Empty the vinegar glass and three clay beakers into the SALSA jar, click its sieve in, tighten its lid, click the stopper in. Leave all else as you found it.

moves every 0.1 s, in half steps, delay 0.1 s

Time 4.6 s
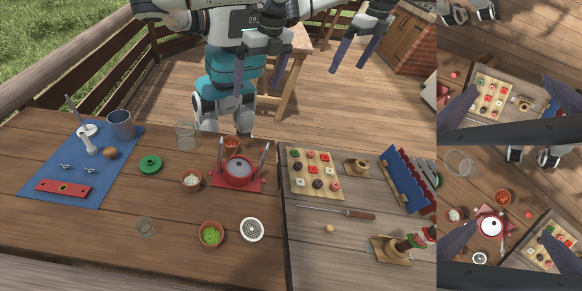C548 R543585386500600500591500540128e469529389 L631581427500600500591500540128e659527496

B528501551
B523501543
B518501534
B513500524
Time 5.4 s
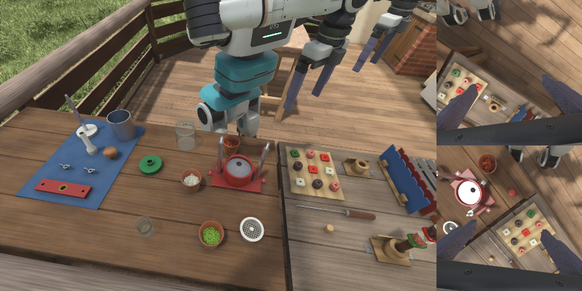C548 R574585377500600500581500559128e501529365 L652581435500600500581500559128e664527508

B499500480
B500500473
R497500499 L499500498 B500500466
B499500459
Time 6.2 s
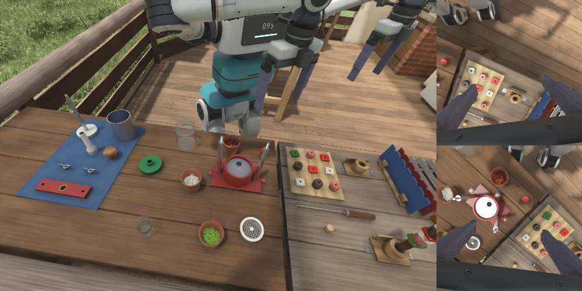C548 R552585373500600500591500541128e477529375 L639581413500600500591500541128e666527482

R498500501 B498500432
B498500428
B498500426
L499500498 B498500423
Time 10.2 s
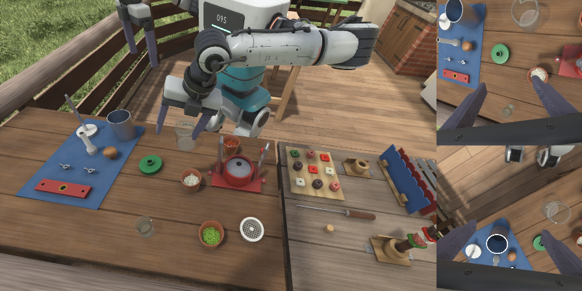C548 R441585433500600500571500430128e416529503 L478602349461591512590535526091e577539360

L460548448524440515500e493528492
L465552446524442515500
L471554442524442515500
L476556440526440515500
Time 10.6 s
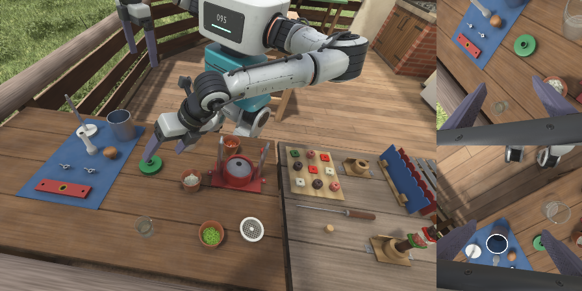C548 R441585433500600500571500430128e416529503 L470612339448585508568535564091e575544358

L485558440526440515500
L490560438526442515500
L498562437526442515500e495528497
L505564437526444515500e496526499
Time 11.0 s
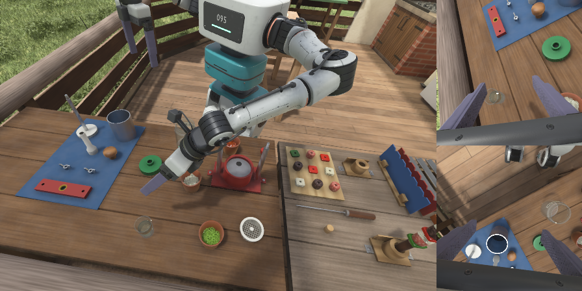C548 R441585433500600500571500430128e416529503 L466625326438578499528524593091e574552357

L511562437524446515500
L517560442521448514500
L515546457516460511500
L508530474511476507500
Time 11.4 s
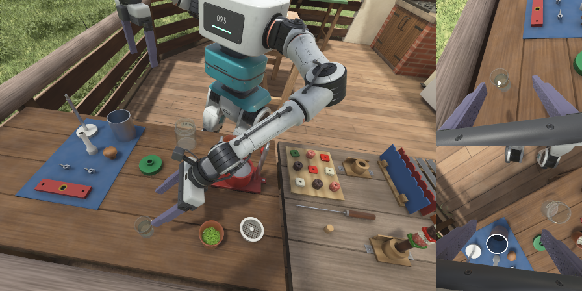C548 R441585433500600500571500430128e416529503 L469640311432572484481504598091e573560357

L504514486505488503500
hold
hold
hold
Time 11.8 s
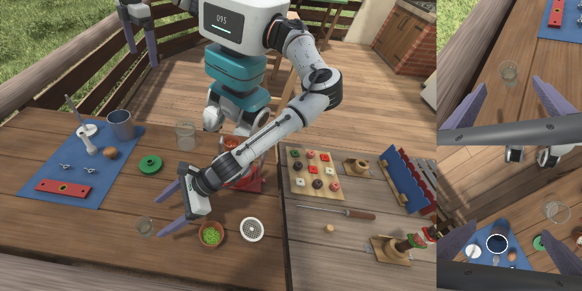C548 R441585433500600500571500430128e416529503 L470643308432571481473500596091e572561357

L489512497498500501477
L477526493
L461542490
L447552486
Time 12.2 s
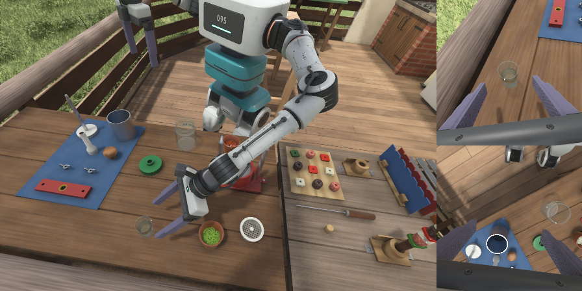C548 R441585433500600500571500430128e416529503 L466647307432571481473500596091e566567357

L449552485500500500500
L458544488
L472530492
L484516497
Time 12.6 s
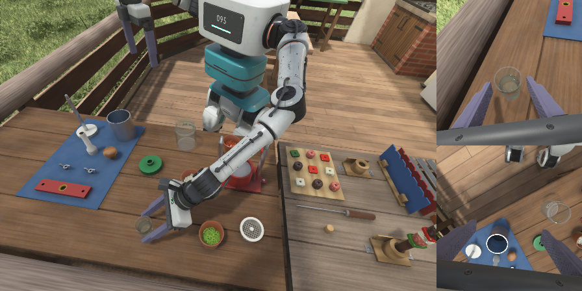C548 R441585433500600500571500430128e416529503 L456658305432571482474500597068e553579362

L493506498
hold
hold
L502500499500500500464
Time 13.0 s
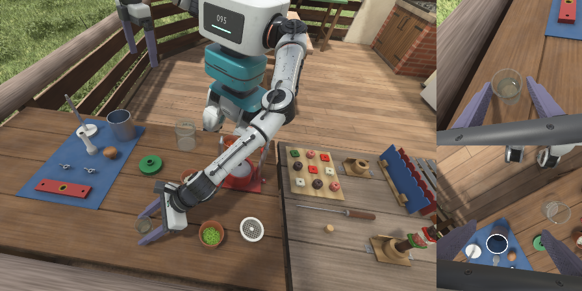C548 R441585433500600500571500430128e416529503 L454659305432571481474500596068e552580362

hold
L499500498
hold
hold
L500500500
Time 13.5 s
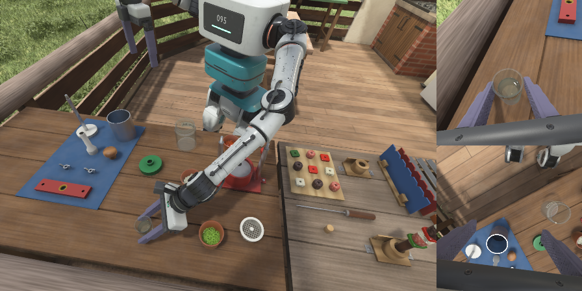C548 R441585433500600500571500430128e416529503 L454659304432571481474500596047e551580362

hold
hold
L500490500
L499478503498504501500
L499458511497512499500
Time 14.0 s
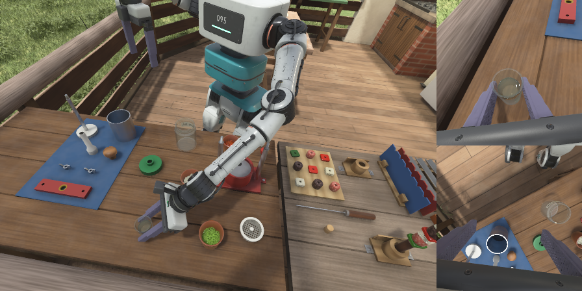C548 R441585433500600500571500430128e416529503 L454658304432571481474500596047e552579362

L501444521496524499500
L501434529491536499500
L502434537489546499500e516470492
L502436544489550499500
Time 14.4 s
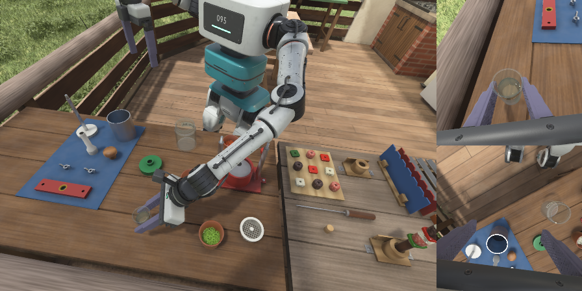C548 R441585433500600500571500430128e416529503 L454647309430571490491505599047e557574360

L504442549489550499500
L504456558489550497500
L505472568489550497500
L506484576489550499500
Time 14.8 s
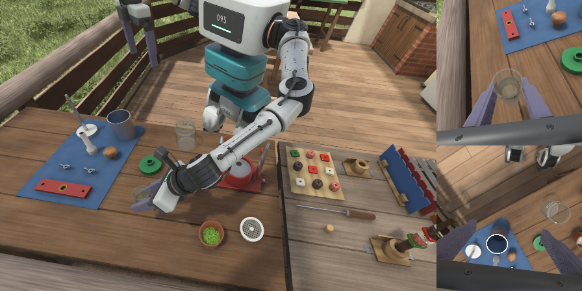C548 R441585433500600500571500430128e416529503 L455634321432572513534514593047e558568359

L509488579489550499500
L510492581489552497500
L510492581489552497500e492486502
L510494581489550499500e487484500
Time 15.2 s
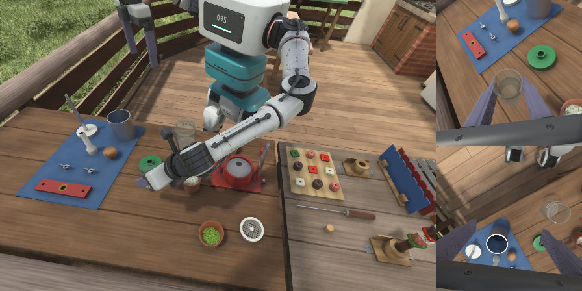C548 R441585433500600500571500430128e416529503 L457632337440575530563521575047e558567358

L511494578489550499500
L513494578489550497500
L513492578489550497500
L513492578489550497500
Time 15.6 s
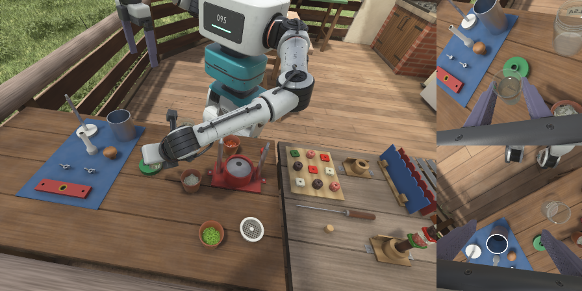C548 R441585433500600500571500430128e416529503 L459631355456579543587525543047e555564359

L512492576489550497500
L512492574489552497500
Re500500500 L514492573489550499500e467482509
L514494573489550499500
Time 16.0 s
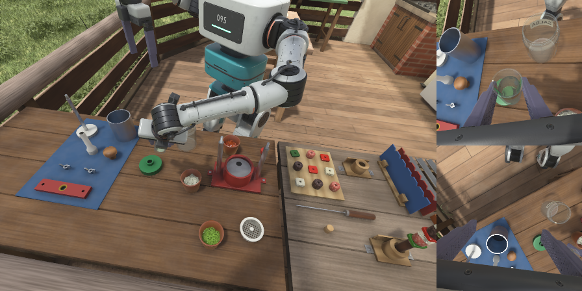C548 R441585433500600500571500430128e416529503 L462629372476584549597526503047e550562360

L514494573489550497500
L512494570489548497500
L510494562489544499500
L509494546494532500500
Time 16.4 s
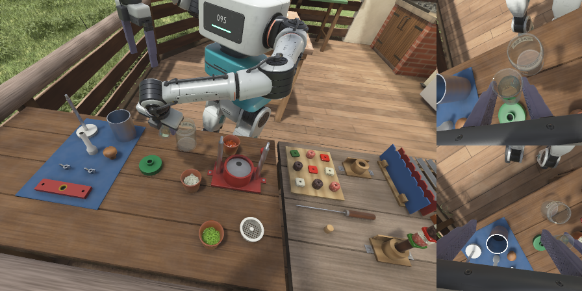C548 R441585433500600500571500430128e416529503 L465628388496588547591523465047e542558363

L506496530497520499500
L502498514499510498500
hold
L500500500500500500500
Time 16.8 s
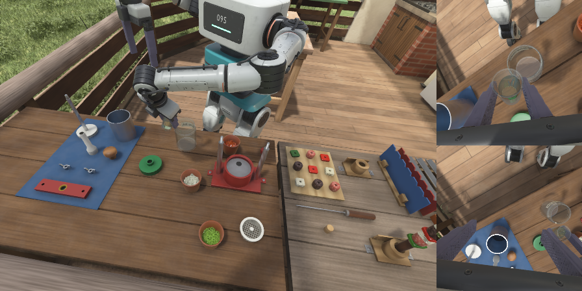C548 R441585433500600500571500430128e416529503 L466627395505590544583521448047e538557365

hold
hold
hold
hold
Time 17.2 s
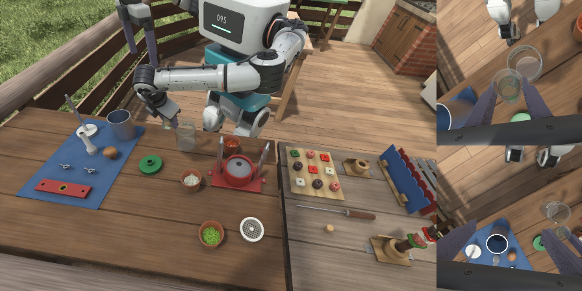C548 R441585433500600500571500430128e416529503 L466627395505590544583521448047e538557365

hold
hold
hold
hold
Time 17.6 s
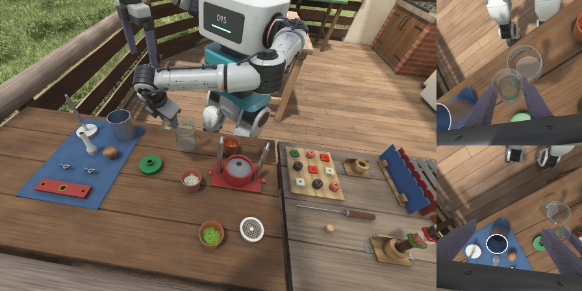C548 R441585433500600500571500430128e416529503 L466627395505590544583521448047e538557365

L500498500497500505500
L500500500493500511500e522484491
L499500498489500518500
L500500500487500523500
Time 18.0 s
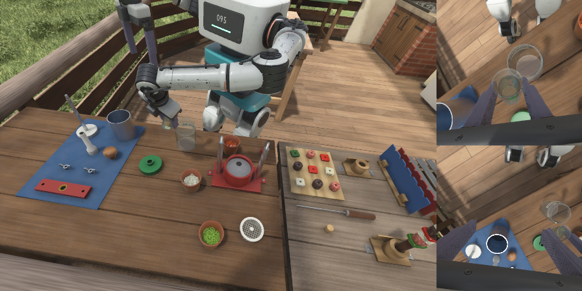C548 R441585433500600500571500430128e416529503 L466627395501591541582523448047e540556364

L502502499485500526500
L502502499484500528500
L500502500485500530500
L500500500485500530500
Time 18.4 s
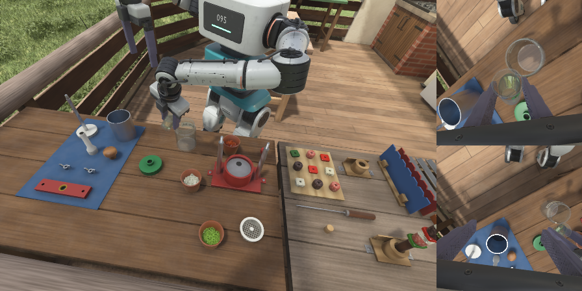C548 R441585433500600500571500430128e416529503 L466628395480594529576534444047e554553359

L500500500482500529500
L497500499482500529500
L497500499484500528500e537494496
L497502499484500528500
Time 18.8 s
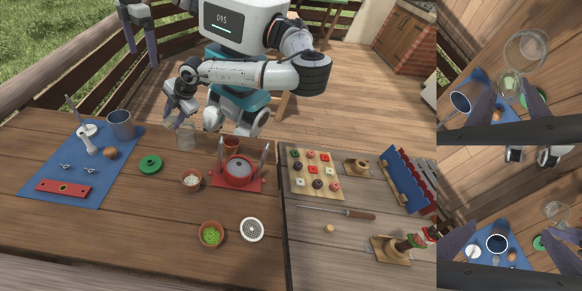C548 R441585433500600500571500430128e416529503 L466628395461590518568541439047e562553358

L497504499482502529500
L499504498482502529500
L500504500484500528500
L500502500485500530500
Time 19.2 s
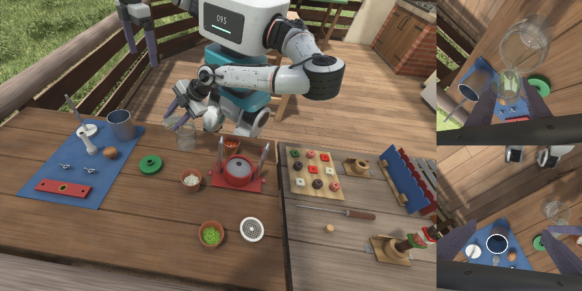C548 R441585433500600500571500430128e416529503 L466629395439579505556548432047e572557357

L499500498483500531500
L499498498482500529500
L500496500482500529500
L503494501481500532500
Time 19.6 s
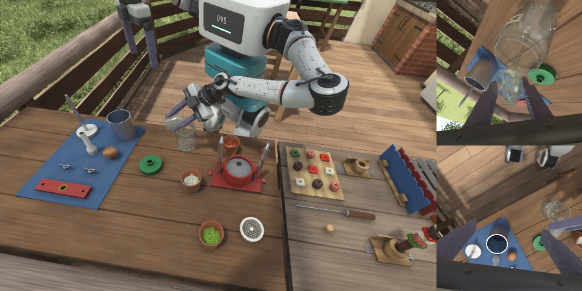C548 R441585433500600500571500430128e416529503 L466629395425566497547550427047e578566357

L504492501481500532500e536550513
L504490501483500531500
L503488501483500531500
L503488503483500531500
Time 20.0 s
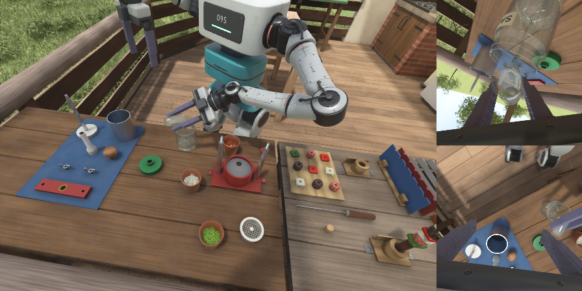C548 R441585433500600500571500430128e416529503 L467628395412546490535549420047e585578360

L507488502482500529500
L508488504483500526500
L504490505488500521500
L501492504492500513500
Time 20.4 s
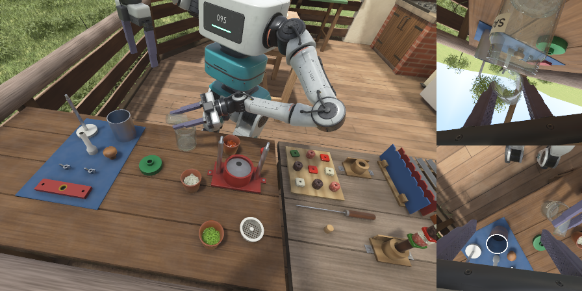C548 R441585433500600500571500430128e416529503 L468626396404523485524545414047e592589366

L501496502496500506500
hold
L500500500
hold
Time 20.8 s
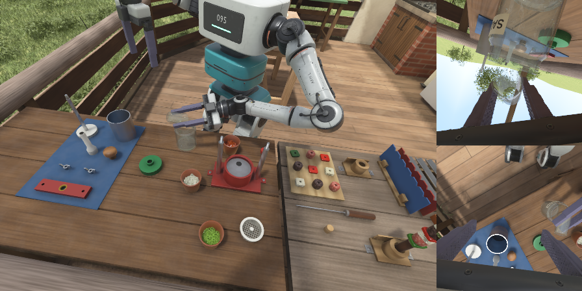C548 R441585433500600500571500430128e416529503 L468625397403518484522543413047e593590366

hold
hold
L497500497504500492500
L494500494510500484500e484470482
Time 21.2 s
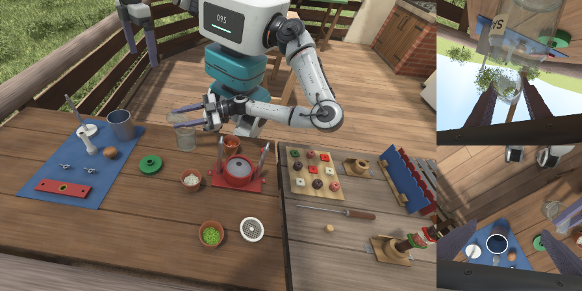C548 R441585433500600500571500430128e416529503 L468625397403518484522543413047e593590366

L492502494516500472500e470446472
L492504494521500462500e463432470
L492504496524500458500e459426471
L495504497524500458500
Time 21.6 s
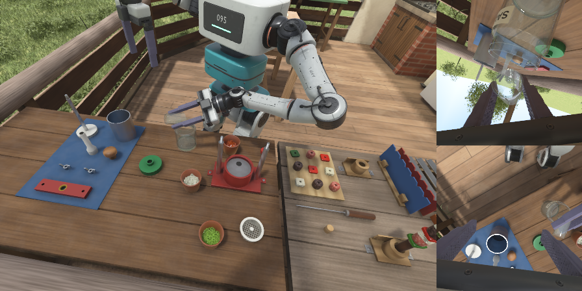C548 R441585433500600500571500430128e416529503 L466626395410543488534548419047e585575360

L495502497524500458500
L497498499526500458500
L500496500526500456500
L500484500526496458500
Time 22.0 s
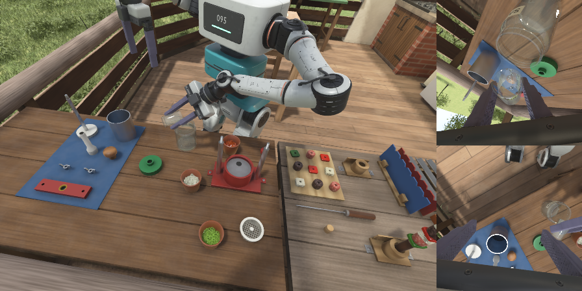C548 R441585433500600500571500430128e416529503 L466626394426567498547550427047e577562357

L500464500531490465500
L500436500534482474500e485442507
L499408498534470489500e507452508
L498398486531462498500e525466506
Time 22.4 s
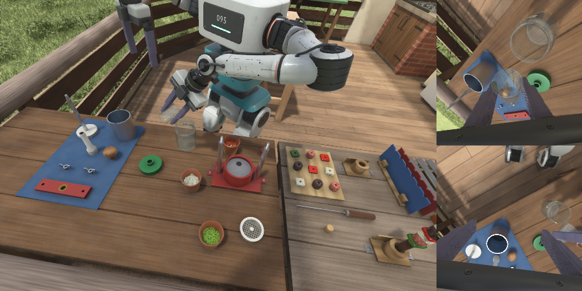C548 R441585433500600500571500430128e416529503 L465615394446583511567551446047e571544358

L496412463530458503500
L491438435530458503500
L486468406528458503500
L484488387529458505500
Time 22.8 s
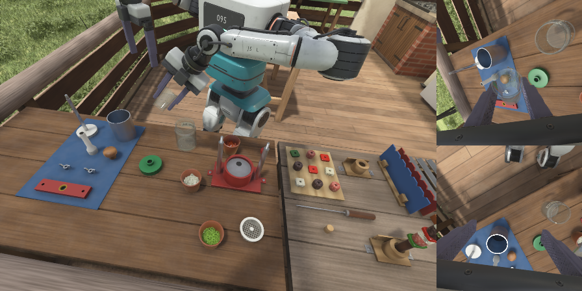C548 R441585433500600500571500430128e416529503 L464598386442580512577560478047e576543359

L484498379529456505500e514518498
L482498375529456505500e506512498
L482498375527456504500
L485498377527456504500
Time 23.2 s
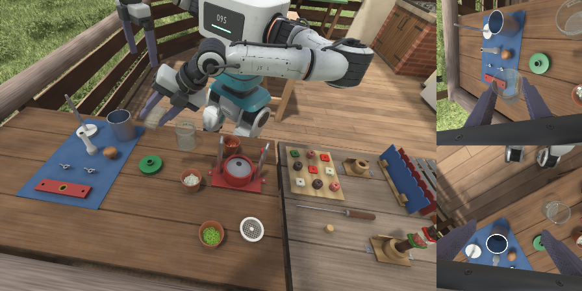C548 R441585433500600500571500430128e416529503 L460597359435576510576562519047e579547358

L485498377527458504500
L484498375527458504500
L484498375528456503500
L484506381528456503500e446508503
